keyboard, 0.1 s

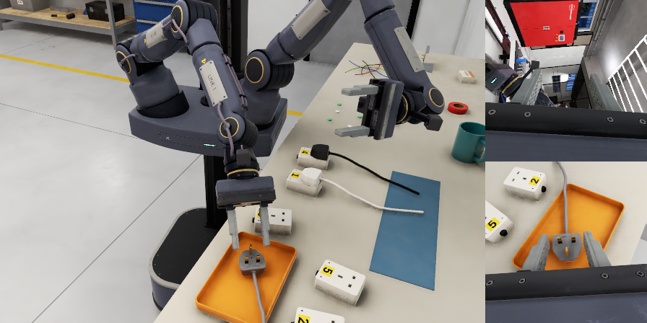R 20 547 558, 12 64 -76, -99 0 -16, 48. L 193 329 670, -85 -16 -50, 7 -98 19, 66. Camera 613, 0 55 84, 100 -1 0

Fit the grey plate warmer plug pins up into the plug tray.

R> a1 r16 w9
